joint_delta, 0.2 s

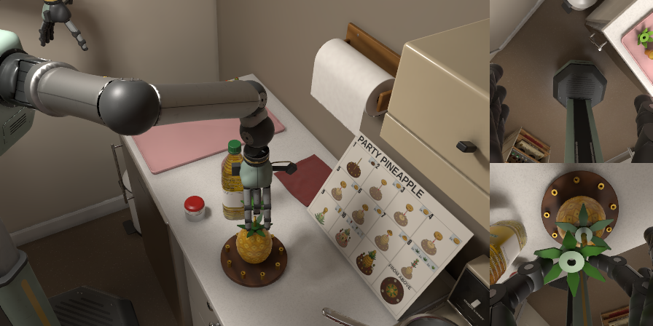R joints 53 124 -78 101 -66 16 -132, 163 -699 226, 1 1 -100, -92 -40 -2, 35, tips 0 -28 144, 23 78 145, 0 25 146, -23 78 145. L joints 123 19 -124 92 -66 30 -110, 570 125 309, 0 0 -100, 0 -100 0, 126, tips 0 76 145, 23 -74 147, 0 -74 147, -23 -74 147. Torso joints 921. Base. Camera -616 -944 1113, 69 24 -68, 33 -94 0

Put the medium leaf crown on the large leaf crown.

R500500497499502500498485t500513496i500500500m500482494r500500500 B500500500
